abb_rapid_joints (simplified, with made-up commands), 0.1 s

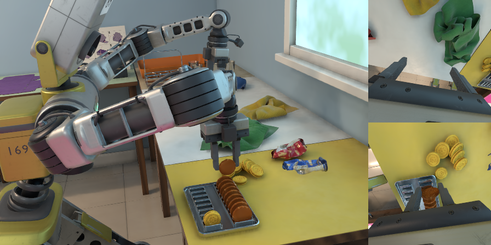R joints 114 29 -110 105 -72 78 -24, 416 -92 72, 1 0 -100, 100 6 1, 42. L joints 115 44 -102 70 109 -109 29, 490 309 180, -14 0 -99, 4 -100 0, 110. Torso joints 237. Base. Camera 194 -941 514, 13 93 -35, 98 -17 -7
T_ROB_R: MoveAbsJ [114.1,29.3,-109.9,104.6,-71.7,77.7,-23.8], v10, fine, tool0;
T_ROB_R: g_MoveTo 42.1;
T_ROB_L: MoveAbsJ [114.9,44.0,-101.5,70.1,108.7,-108.8,29.1], v10, fine, tool0;
T_ROB_L: g_MoveTo 110.0;
Set_torso [237.3];
Set_base [0.0,0.0,0.0];

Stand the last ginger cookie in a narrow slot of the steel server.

T_ROB_R: MoveAbsJ [113.6,28.9,-110.7,107.2,-72.5,75.7,-18.2], v150, fine, tool0;
T_ROB_R: g_MoveTo 39.2;
T_ROB_L: MoveAbsJ [114.9,44.0,-101.5,70.2,108.7,-108.8,29.1], v10, fine, tool0;
